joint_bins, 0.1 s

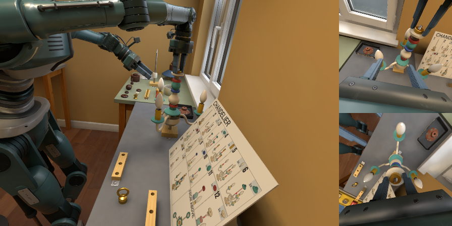R joints 103 -6 -100 41 -73 94 100, 569 23 323, 0 -1 -100, 81 59 -1, 38. L joints 69 48 -80 138 22 -80 -105, 459 108 276, 81 -20 -56, -24 -97 -1, 69. Torso joints 466. Base. Camera 307 -727 483, 29 86 -42, 96 -26 12

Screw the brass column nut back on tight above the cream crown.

128 130 130 131 126 127 87 87 128 128 128 128 128 128 128 159 128 128 128 128
